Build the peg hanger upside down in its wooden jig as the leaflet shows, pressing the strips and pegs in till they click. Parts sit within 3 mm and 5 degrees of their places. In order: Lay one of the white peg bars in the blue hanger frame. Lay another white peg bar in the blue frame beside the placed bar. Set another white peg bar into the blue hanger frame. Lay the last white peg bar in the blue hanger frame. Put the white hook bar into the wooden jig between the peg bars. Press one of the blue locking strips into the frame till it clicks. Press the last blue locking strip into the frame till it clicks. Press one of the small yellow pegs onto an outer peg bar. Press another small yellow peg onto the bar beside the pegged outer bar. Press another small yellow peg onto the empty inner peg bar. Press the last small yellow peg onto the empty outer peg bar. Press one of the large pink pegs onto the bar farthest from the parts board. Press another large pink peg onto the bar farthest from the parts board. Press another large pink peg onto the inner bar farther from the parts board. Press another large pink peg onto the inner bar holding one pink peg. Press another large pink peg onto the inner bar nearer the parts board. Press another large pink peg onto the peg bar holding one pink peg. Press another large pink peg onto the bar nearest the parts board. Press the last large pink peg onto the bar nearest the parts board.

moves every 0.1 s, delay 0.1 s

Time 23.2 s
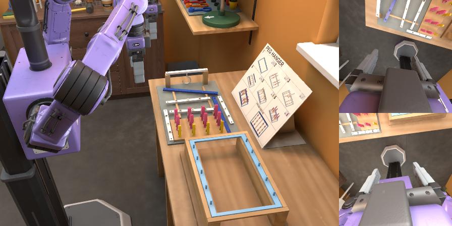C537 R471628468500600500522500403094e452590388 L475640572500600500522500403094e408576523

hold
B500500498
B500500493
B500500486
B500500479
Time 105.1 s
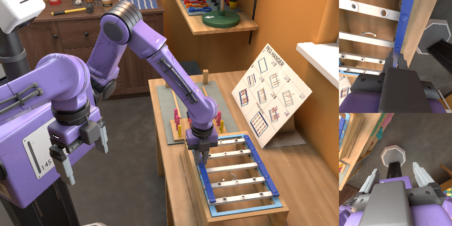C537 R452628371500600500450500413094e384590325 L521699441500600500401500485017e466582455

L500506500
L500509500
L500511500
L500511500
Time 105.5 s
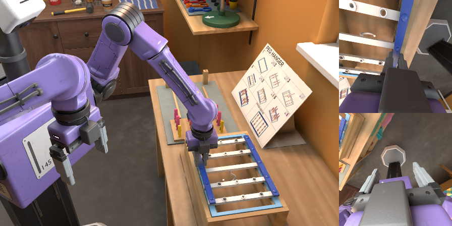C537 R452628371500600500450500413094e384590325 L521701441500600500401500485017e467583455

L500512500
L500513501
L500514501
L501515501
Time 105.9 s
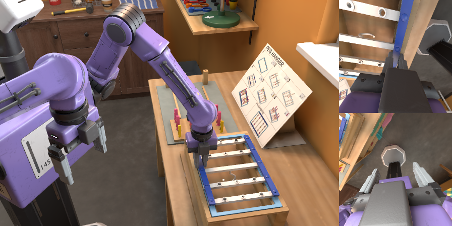C537 R451628371501600500450500413094e384590325 L520702441500600499401500485017e468583455

L501516501
L501514501
L501508501
L501502501
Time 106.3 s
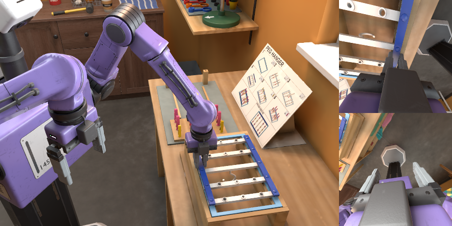C537 R451628371501600500450500413094e384590325 L520702441501600500401501485017e468584455

L500501501
hold
hold
hold
hold
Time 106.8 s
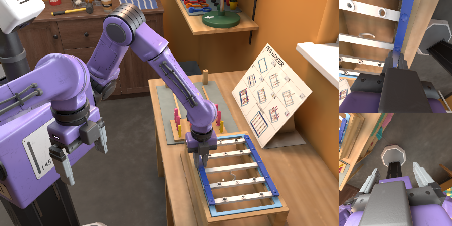C537 R452628371500600500450500413094e384590325 L520702441501600500401501485017e468583455

L501501501500500501511
hold
L501500500
hold
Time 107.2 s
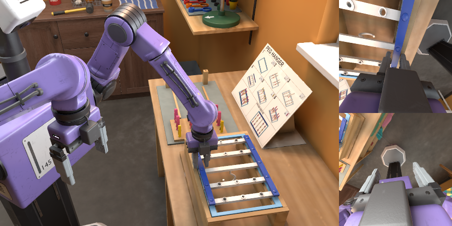C537 R452628371500600500450500413094e384590325 L521702441500600500401500485028e468583455

L499496499
L499490500e491496497
L502482506500499500500e488493502
L506475517500497500500
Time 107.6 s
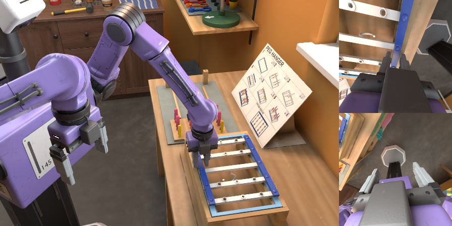C537 R452628371500600500450500413094e384590325 L521700441500600500401500485028e466582455

L510475527500492500500
L512481535500486500500
L514490538500480500500
L514496539500476500500
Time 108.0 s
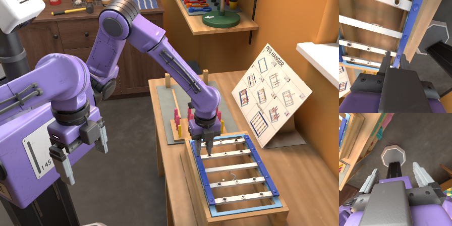C537 R452628371500600500450500413094e384590325 L524694449500600499403500475028e464580458

L514500538501474500500
L514502538501474500500
L514503537501473500500
L514505537500473500500
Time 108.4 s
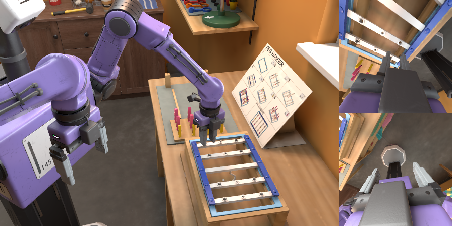C537 R452628371500600500450500413094e384590325 L529693461500600500414500450028e467581461

L513506537500474500500
L513507537500474500500e515508504
L513507537501474500500
L513507537501473500500
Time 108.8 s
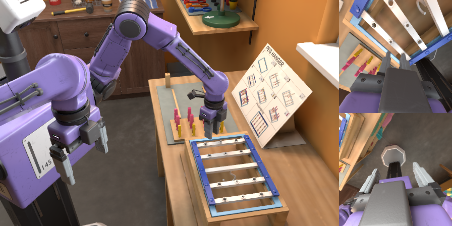C537 R452628371500600500450500413094e384590325 L533695472500600499432499427028e472583463

L513507537501474499500
L513508537500473499500
L514508537500474499500
L513508537500473500500
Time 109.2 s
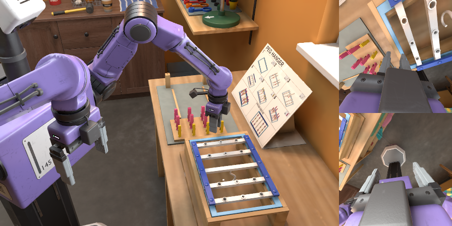C537 R452628371500600500450500413094e384590325 L538698485500600500459500409028e479587466

L514508537500474500500
L513509537500474500500
L513509537500474500500
L513509537501473500500
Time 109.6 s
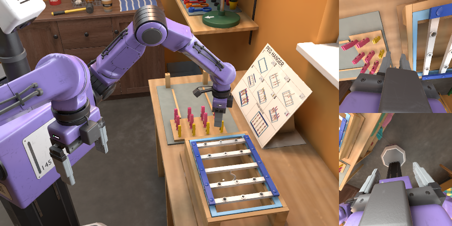C537 R452628371500600500450500413094e384590325 L542700495500600500483500401028e483590469

L513511537501476500500e519518511
L513513536501480500500e520520513
L511514531500486499500e517518513
L508514521500491499500e513514511
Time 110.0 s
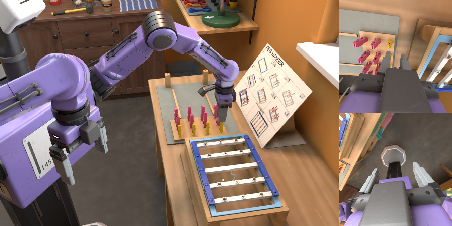C537 R452628371500600500450500413094e384590325 L547704507500600500509500400028e490596473

L504511512
hold
hold
L500501500
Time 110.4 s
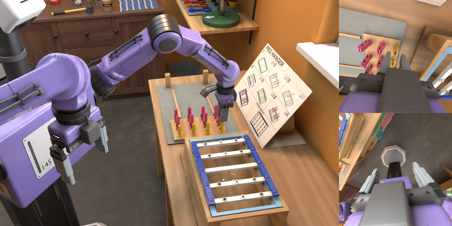C537 R452628371500600500450500413094e384590325 L548707511500600500514500401028e493599476

hold
hold
L500507501
L501514501
L501522501
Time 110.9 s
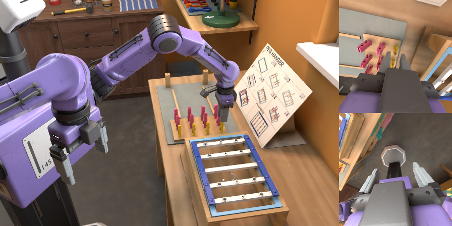C537 R452628371500600500450500413094e384590325 L548708511500600500514500401028e494600476

L500527501
L500524500
L500518500
L500510500500500500500
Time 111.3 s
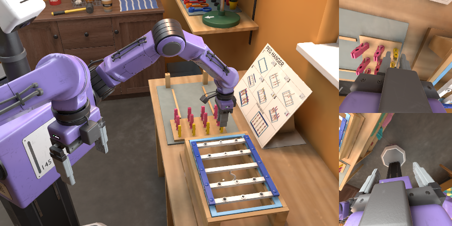C537 R452628371500600500450500413094e384590325 L548716511500600500514500401028e497604478

hold
hold
L500501500500500500472
hold
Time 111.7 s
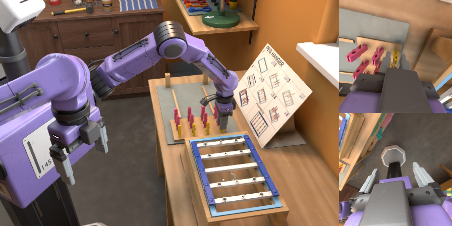C537 R452628371500600500450500413094e384590325 L548718511500600500514500401028e497605478

hold
hold
L500499500
L500494500
L500486499
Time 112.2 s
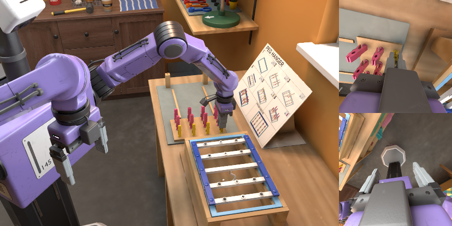C537 R452628371500600500450500413094e384590325 L548718511500600500514500401011e497605478

L500471497
L500456493
L500445484e478473481
L501442473
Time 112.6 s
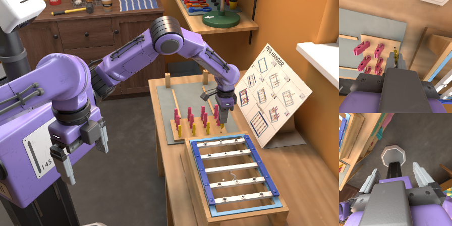C537 R452628371500600500450500413094e384590325 L549709510501600500514500401011e494601477

L501447459
L502454447
L502466437
L503475432
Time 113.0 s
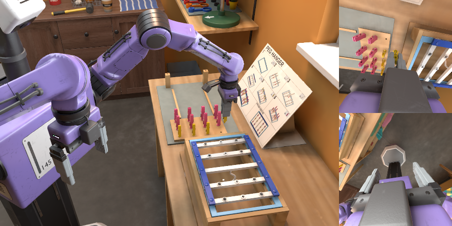C537 R452628371500600500450500413094e384590325 L549692497500600500514500401011e486593468

L503484429e483497463
L503490427e485502463
L503495426
L503497426
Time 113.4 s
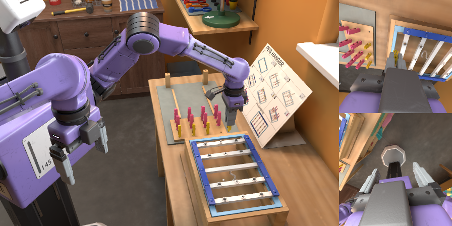C537 R452628371500600500450500413094e384590325 L549687475500600501514501401011e479590456

L503498426
L503498426
L503498426e494508480
L503499426e498507487
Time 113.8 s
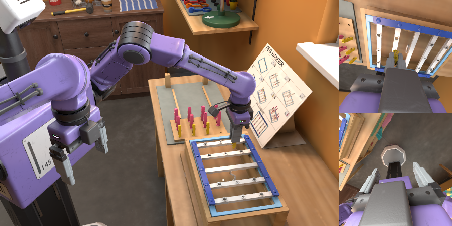C537 R452628371500600500450500413094e384590325 L550686452500600501514501401011e475593447

L503499426e502508491
L503500426e506509494
L503500429499499500500e508513492
L503501433e511515493
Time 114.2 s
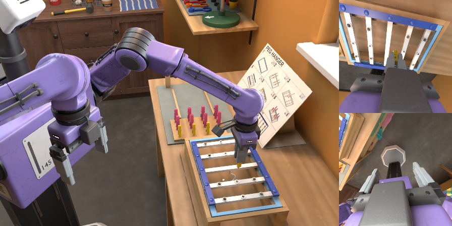C537 R452628371500600500450500413094e384590325 L550686428500600501514501401011e475595443

L503503442e510517492
L502505453
L501508469
L501509482
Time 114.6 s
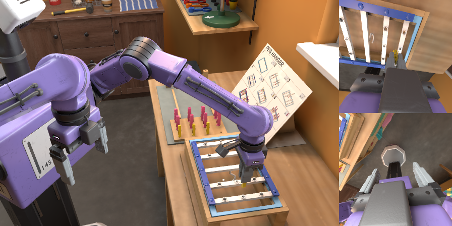C537 R452628371500600500450500413094e384590325 L551687410500600500515501401011e478601440

L500507492
hold
hold
L500501500
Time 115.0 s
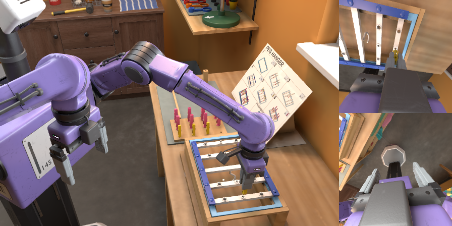C537 R452628371500600500450500413094e384590325 L551689407500600500515500401011e479603438

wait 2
L500502501
L500504501
L500508501
L500511500
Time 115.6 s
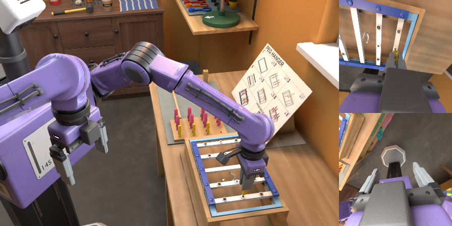C537 R452628371500600500450500413094e384590325 L551690407500600500515500401011e479603438

L500513500
L500513500
L500513500
L500514500
